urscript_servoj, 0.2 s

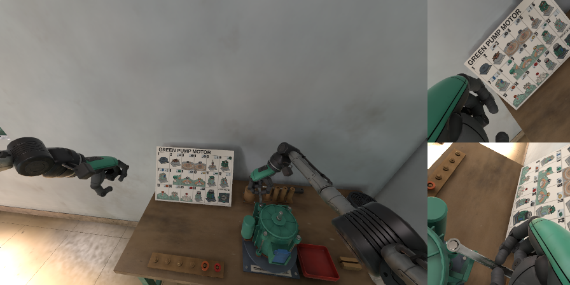R joints 56 11 -36 37 65 -86 -70, 543 -134 204, -21 -12 -97, 12 98 -15, 0, tips 17 35 107, 19 54 109, 6 45 63, -10 43 56, -22 42 51. L joints 33 105 -45 128 78 -38 25, 388 350 371, 0 0 -100, -98 21 0, 15, tips 17 -26 106, 18 -68 108, 6 -44 74, -10 -40 66, -21 -39 59. Torso joints 435. Base. Camera 90 10 755, 83 9 -55, 11 -99 0
servoj([0.9721, 0.1966, -0.6297, 0.6456, 1.1417, -1.4973, -1.2222]) # right
rq_move(255) # right
set_thumb([0.017, 0.035, 0.107]) # right
set_index([0.019, 0.054, 0.109]) # right
set_middle([0.006, 0.045, 0.063]) # right
set_ring([-0.010, 0.043, 0.056]) # right
set_little([-0.022, 0.042, 0.051]) # right
servoj([0.5735, 1.8396, -0.7935, 2.2382, 1.3585, -0.6565, 0.4335]) # left
rq_move(216) # left
set_thumb([0.017, -0.026, 0.106]) # left
set_index([0.018, -0.068, 0.108]) # left
set_middle([0.006, -0.044, 0.074]) # left
set_ring([-0.010, -0.040, 0.066]) # left
set_little([-0.021, -0.039, 0.059]) # left
set_torso([0.435])
set_base([0.000, 0.000, 0.0000])

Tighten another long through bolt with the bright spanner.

servoj([0.9770, 0.1887, -0.6305, 0.6221, 1.1401, -1.4886, -1.2345]) # right
set_thumb([0.018, 0.041, 0.103]) # right
set_index([0.020, 0.049, 0.106]) # right
set_little([-0.022, 0.042, 0.052]) # right
servoj([0.5733, 1.8382, -0.7928, 2.2375, 1.3585, -0.6577, 0.4333]) # left
set_thumb([0.017, -0.026, 0.107]) # left
set_little([-0.021, -0.040, 0.059]) # left
